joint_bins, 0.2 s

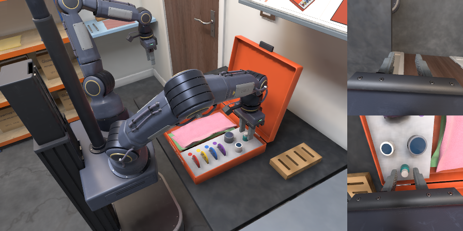R joints 31 32 35 93 -42 67 20, 487 -290 66, 0 0 -100, 1 100 0, 36. L joints -34 0 -42 111 -21 67 0, 351 317 149, 0 0 -100, 0 100 0, 47. Torso joints 423. Base. Camera 28 -776 725, 26 71 -65, 90 -43 -10

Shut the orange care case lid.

127 126 129 126 130 132 126 84 128 128 128 128 128 128 128 110 128 128 128 128
